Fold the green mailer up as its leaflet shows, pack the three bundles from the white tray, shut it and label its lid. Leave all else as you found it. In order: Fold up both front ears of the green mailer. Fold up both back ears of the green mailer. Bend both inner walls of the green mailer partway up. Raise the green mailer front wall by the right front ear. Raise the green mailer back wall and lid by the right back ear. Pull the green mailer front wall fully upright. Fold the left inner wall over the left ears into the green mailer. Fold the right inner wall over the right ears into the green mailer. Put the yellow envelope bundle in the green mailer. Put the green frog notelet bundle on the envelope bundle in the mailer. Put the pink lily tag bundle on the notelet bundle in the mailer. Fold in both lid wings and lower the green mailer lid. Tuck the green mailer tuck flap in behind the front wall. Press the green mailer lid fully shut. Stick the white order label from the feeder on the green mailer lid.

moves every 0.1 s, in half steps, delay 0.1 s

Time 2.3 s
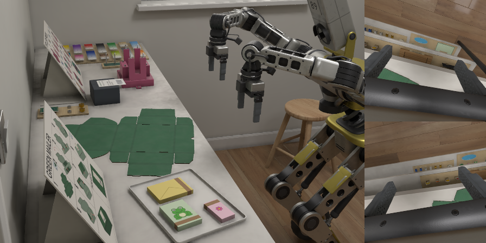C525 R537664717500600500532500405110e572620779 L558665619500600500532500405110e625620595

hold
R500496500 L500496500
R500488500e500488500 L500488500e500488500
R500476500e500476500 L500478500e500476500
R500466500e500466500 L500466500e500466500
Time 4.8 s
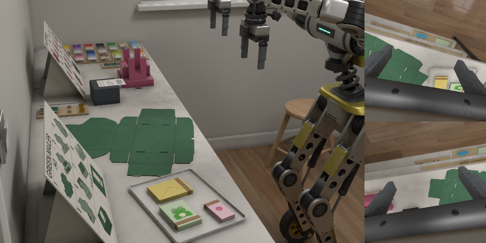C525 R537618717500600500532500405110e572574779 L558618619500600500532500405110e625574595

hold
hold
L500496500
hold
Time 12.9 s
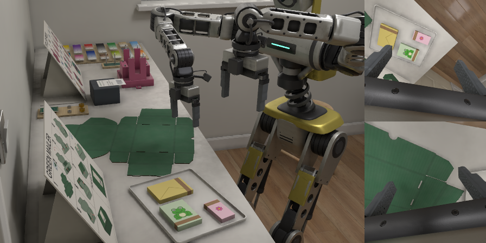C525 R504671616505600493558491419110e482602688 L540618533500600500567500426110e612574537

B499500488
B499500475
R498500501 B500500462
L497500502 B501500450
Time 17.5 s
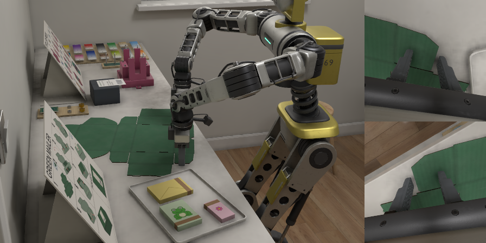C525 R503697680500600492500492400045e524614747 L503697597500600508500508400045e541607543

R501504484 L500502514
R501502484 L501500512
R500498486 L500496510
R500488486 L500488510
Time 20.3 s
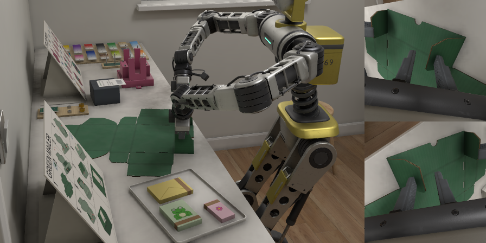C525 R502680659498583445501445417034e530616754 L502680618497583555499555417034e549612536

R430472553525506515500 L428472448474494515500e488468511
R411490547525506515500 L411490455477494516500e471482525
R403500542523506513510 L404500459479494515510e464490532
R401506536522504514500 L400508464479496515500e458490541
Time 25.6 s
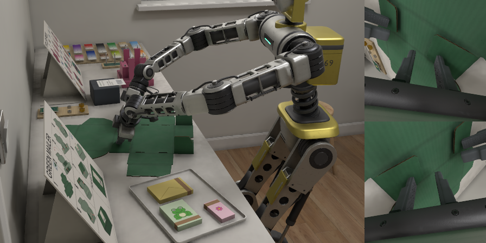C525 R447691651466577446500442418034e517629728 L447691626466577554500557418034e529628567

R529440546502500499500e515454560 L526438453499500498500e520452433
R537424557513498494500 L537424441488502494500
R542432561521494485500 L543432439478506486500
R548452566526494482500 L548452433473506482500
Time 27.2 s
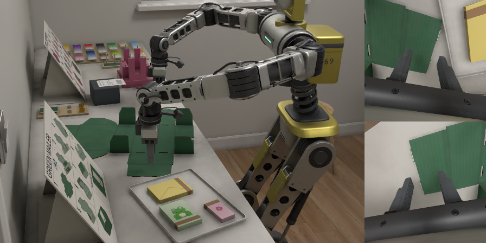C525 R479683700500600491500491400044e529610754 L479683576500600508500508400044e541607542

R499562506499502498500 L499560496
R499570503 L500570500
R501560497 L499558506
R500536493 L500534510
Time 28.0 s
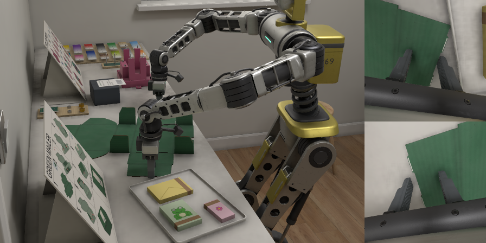C525 R479697700500600492498492400046e527616751 L479697578500600508500508400045e539615545

R500500486 L499498513
R500490486 L501488512e497490499
R501480480496498501500e497492499 L500478514e497486499
R501468477 L500468522e498480501
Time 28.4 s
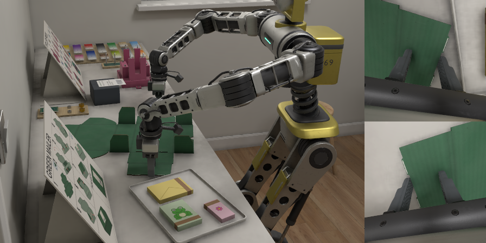C525 R479696699501600493499493400047e526616750 L479696579500600507501507400047e539613545

R501460473 L499462527
R501462466496498501506 L501464536506502501506
R499464460 L501466540
R500466454 L501468548507502500500
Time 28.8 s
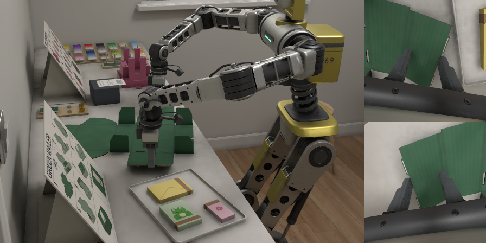C525 R479688696501600495499495400048e525611749 L479687582499600506501506400048e538608546

R499474450 L501476550
R500490451488498501500 L501492548512502499500
R499504457486498500490 L501506540513502498490
R500518478 L500520522
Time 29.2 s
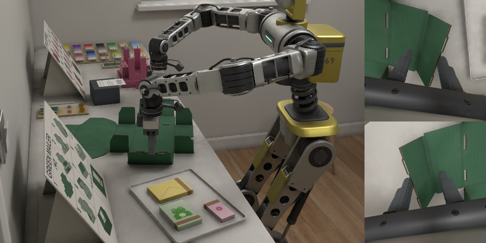C525 R479682689500600493499493400041e524610747 L479682588499600508500508400039e537607547

R499532498494498499460 L501534502503502498462
R500534500 L501534497
R499538496
hold
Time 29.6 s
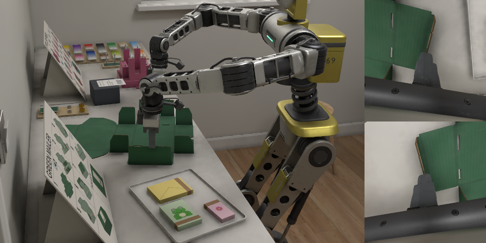C525 R479681688499599490499490401000e524610747 L479681589499600510500510400000e537607547

hold
L500538500501500497500
hold
hold
R499514503 L500512500
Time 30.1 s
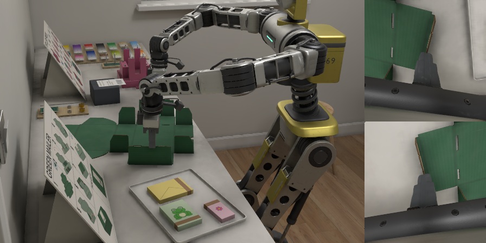C525 R479681688499599488499488401000e524610748 L479681589499599511500511401000e537607547

R500490507502500496540 L501488494501500497540
R499478523502500499540 L500476478499500498540
R499474542501500502526 L499474457498500501529
R499488552503498501500 L499490445498500501500
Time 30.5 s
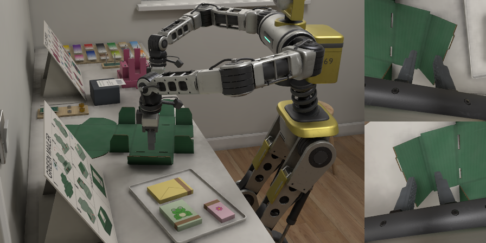C525 R479678692500599490499490401044e527609751 L479678586500599510500510401044e540605544

R496504551 L498506443497500499500
R497508534 L498508465
L500502490
hold
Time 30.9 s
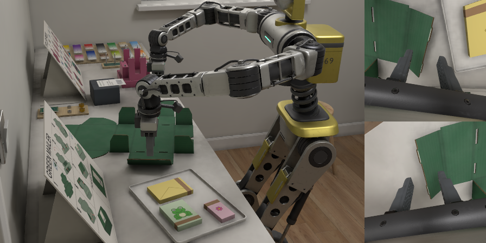C525 R479678700500600491500491400044e529609754 L479678577500600509500509400044e542606542

hold
R501530487 L501530512500498500500e493506507
R501558477503500501500 L501556523498498501500e487516516
R501564480e482518478 L501562523
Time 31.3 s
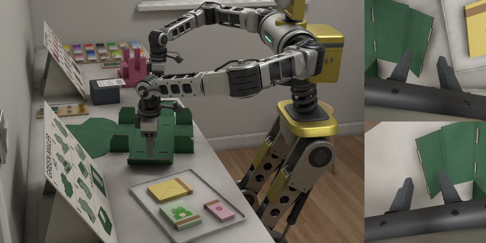C525 R479682699501600491500491400044e528611752 L479682579500600509501509400044e540607543

R500550483 L501548519
R500518476497500502500 L501520523503500501500
R500492468496500501500 L500494532504500499500
R499482467 L500482532503500501500
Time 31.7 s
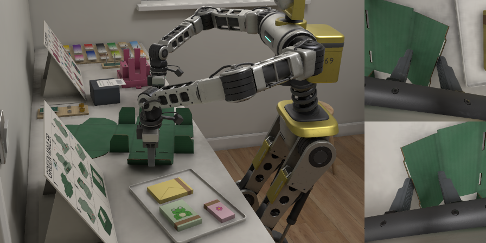C525 R479689694500600491500491400044e525613749 L479689584500600509501509400044e538610546

R500484468 L500484529
R500488471 L499490527
R500490476500500500470 L500492524500500500470
R500494493 L500494507
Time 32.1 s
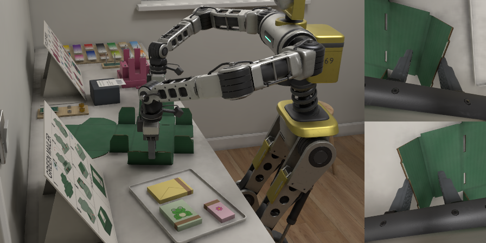C525 R479686688500600490500490400044e523612746 L479686589500600510501510400044e537609547

R500498510 L499498488
hold
R501502504 L499502496
hold
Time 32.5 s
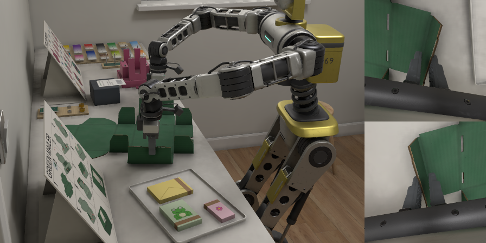C525 R479685688500600490500490400014e523612747 L479685589500600510501510400014e537609547

R500500500500500500486 L500502500500500500486
R500500500
L500500500
hold
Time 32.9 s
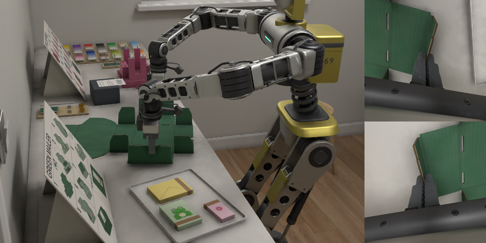C525 R479685688500600490500490400002e524612747 L479685589500599510501510401002e537609547

hold
hold
R500482493 L502482506
R500462486503498501500 L502462513497500499500
R499446474507498500500 L501446526493500500500
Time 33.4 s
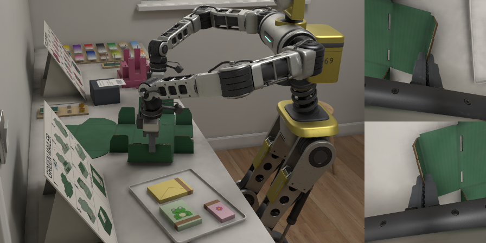C525 R479681687500600492500492400002e523610746 L479681590500600508501508400002e537607547

R500440461510500500500e477466467 L501440540490500500500
R499440445512500499500 L500440556487502499500
R499448435514500500500 L499448566484502499500
R501462427519500499500 L499462576483500500500
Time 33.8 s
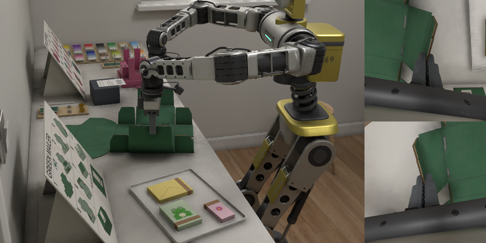C525 R479670679500600501500501400002e519605739 L479670598500600499501499400002e534601552

R499474425520498501522 L501476575483500500522e466476574
R500488451e482488442 L501488548488502501500
R501496484503500501500e495488479 L500496517
R499498498e499494496
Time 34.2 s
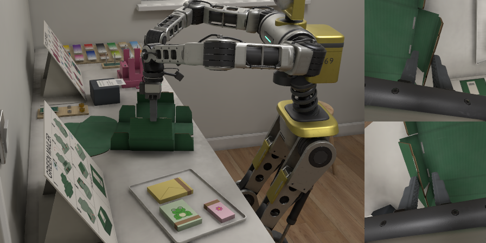C525 R479666667500599512501512401024e513601723 L479666610500599488500488401024e527596565

R499496498 L500494500
R499468496 L499466503
R505444494499500503500 L503444508500502500516
R535456495496498515500 L512462511502512499500
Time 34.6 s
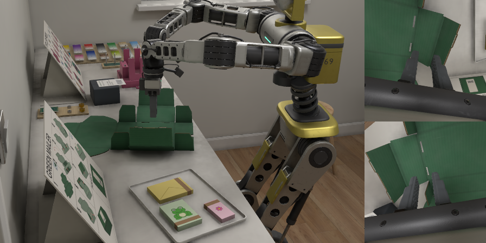C525 R479661666500599512500512401024e513599723 L479661611500599488500488401024e528595565

R568486500494498526500 L522492514506526498500
R578512507494498533500 L528508512506532498500
R573528511492498535518 L528508512506532498500e508498483
R564544512491498533500 L526508513506532498500
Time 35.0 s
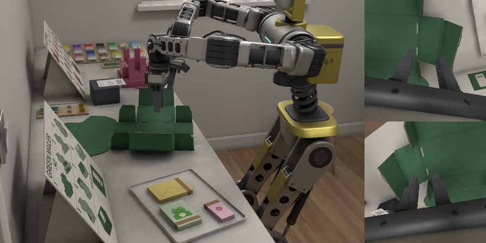C525 R492659667479597508500508400026e516595731 L484659614499600492481492402040e529593563

R554556511493498532500 L527508511506530498500
R543568502494498533500 L528510512508530497500
R533570495493498532500 L528508512508532497500
R518546495494498519500e493532486 L528508512505532497500
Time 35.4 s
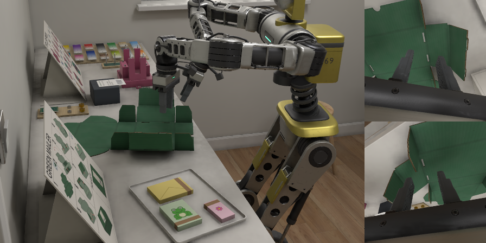C525 R503672668455589501500502400042e517601736 L490661617499600497458497409040e530594560

L525508512505530497500
R500500500 L515506507504518499500
L506502501
hold
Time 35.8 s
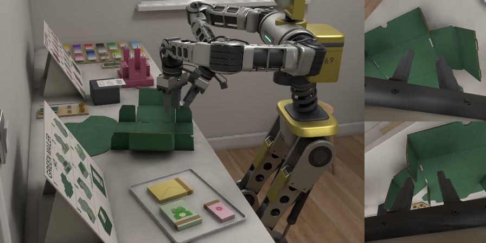C525 R505676668450587499501500400042e516605734 L494662618500600501443501418040e531595557

hold
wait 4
R500498500
hold
hold
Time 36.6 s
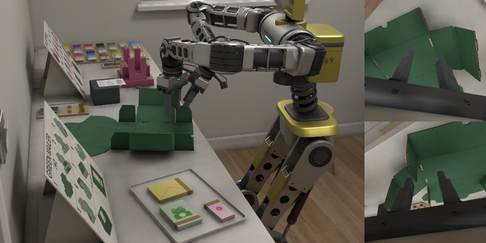C525 R505676668450587499501500400042e516605734 L494662618500600501443501418040e531595557

hold
R505500521 L501504504500508500500
R510504539499500503500 L501508509500514500500
R503518529500500514500 L501508512500516500500
R492534510502500528500 L501508512500516500500
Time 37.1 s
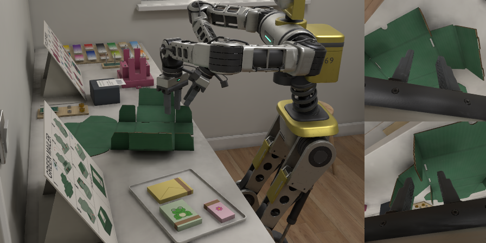C525 R506676673448586499501500400042e519607739 L494663620500600501438500422040e530596558

R490540500501500533500 L501508509500516500500
R490536500499500534500 L501508509500518500500
R493526500499500534500e489546466 L500508510500518500500
R496518498499500534500e491548462 L500508510500516500500
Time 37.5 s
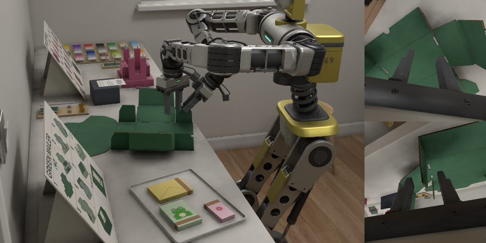C525 R504684673431573500501500400042e517615735 L495664622500600501429501430040e530597559

R498510497501500536500e499558474 L501506509500516500500
R500506500498500533460e508556483 L501506509498516501500
R501504497499500520460e510542493 L501510512500516500500
R500502493500500507478 L501510512500516500500
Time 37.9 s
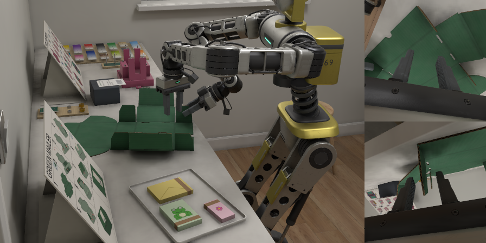C525 R504687673414551499501500400007e517629729 L495666624500600500420500440040e529599562

R499500496 L501508509500516500500
R499500498501500497500e503504508 L501508509500516500500
R493496500500500483500e508490529 L500508510500516500500
R488492501501500470500 L501508512500518500500
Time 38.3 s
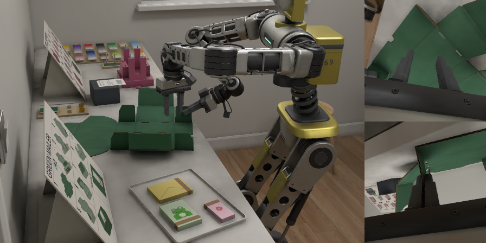C525 R503687672414552500500500400002e518629731 L495668626500600500413500451040e528601564

R484492501499500464500 L502508511500518500500
R483494500500500461500 L501508509500516500500
R483494500500500461500 L500508510500516500500
R486496500500500461500 L500508510500516500500
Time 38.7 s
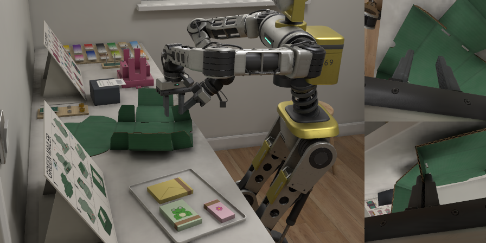C525 R500685672429570500501500400002e519622737 L495670628500600500408500461040e527602565

R484498501500500461500e503460515 L500508510500516500500
R483498500500500461500 L502508511500516500500
R483500500500502461500 L502508511500516500500
R484502501502502460500 L500508510500516500500
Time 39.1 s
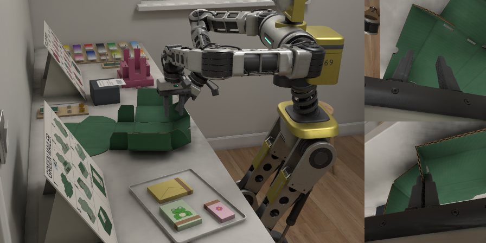C525 R496684672454589500501500400003e520613741 L495672631500600500403500474040e526603567

R484504501502500460500 L500508510500516500500
R484504501500500461500 L501508509500516500500e497498509
R484506501500500461500 L501508509500518500500
R486508500502500460500 L500506510500518500500
